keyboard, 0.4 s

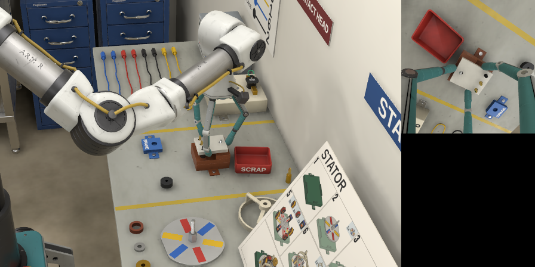R 67 963 1237, 0 100 0, -98 0 -19, 59, tips 0 -33 199, 33 18 200, -33 18 200. Base. Camera 1018, 2 60 80, 100 -4 0

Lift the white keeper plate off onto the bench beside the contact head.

> a4 r29 w7 x18 thumb 0 7 -1 index -9 -4 -2 middle 10 -5 -2
